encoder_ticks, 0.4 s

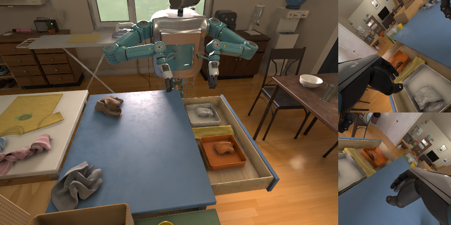R joints 80 47 -74 129 43 -88 72, 485 -147 244, 3 0 -100, 99 10 4, 23, tips 15 28 124, 21 66 125, 4 66 125. L joints 78 38 -72 125 40 -92 71, 493 107 244, 4 -1 -100, -99 12 -4, 22, tips 15 -28 124, 21 -65 125, 4 -65 125. Torso joints 250. Base. Camera 1362 -302 785, -76 14 -63, 18 98 1
2961,2577,1204,3517,2535,1052,2866,23,15,28,124,21,66,125,4,66,125,2939,2476,1229,3468,2506,1006,2859,22,15,-28,124,21,-65,125,4,-65,125,250,0,0,2048

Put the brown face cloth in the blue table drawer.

2961,2578,1204,3518,2535,1053,2865,23,15,27,124,21,66,125,5,66,125,2939,2475,1228,3467,2506,1005,2859,22,15,-28,125,21,-66,125,4,-65,125,250,-23,-111,2046
